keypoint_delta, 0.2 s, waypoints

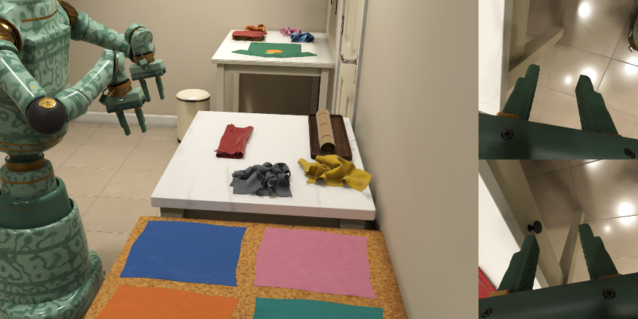R -305 553 1556, 26 96 5, -96 25 14, 43. L -283 527 1824, 22 98 -2, -97 22 10, 40. Base. Camera 1461, 1 38 92, 100 -2 0

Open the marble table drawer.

R497518496512495502507499520 L499501500501499499501499499 B501501500
